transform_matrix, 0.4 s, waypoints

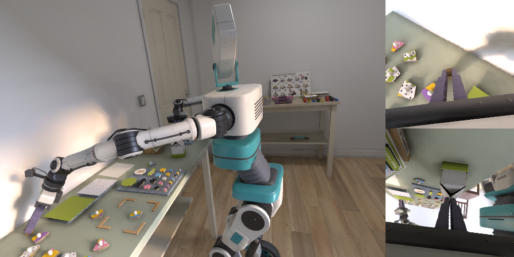R 441 -91 971, -31 76 -57, -93 -37 0, 5. L 642 666 873, 39 49 -78, 78 -62 0, 13. Base. Camera -250 949 1377, 46 -84 -29, -89 -45 -12
right matrix: 0.210 -0.929 -0.306 0.441 -0.532 -0.371 0.761 -0.091 -0.821 0.003 -0.572 0.971; gripper: 0.005
left matrix: 0.484 0.784 0.389 0.642 0.610 -0.621 0.492 0.666 0.627 -0.001 -0.779 0.873; gripper: 0.013
base: 0.000 0.000 0.000

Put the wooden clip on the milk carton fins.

right matrix: 0.210 -0.929 -0.306 0.441 -0.533 -0.371 0.761 -0.090 -0.820 0.003 -0.573 0.971; gripper: 0.007
left matrix: 0.550 0.707 0.444 0.632 0.550 -0.707 0.444 0.626 0.629 0.000 -0.778 0.923; gripper: 0.010
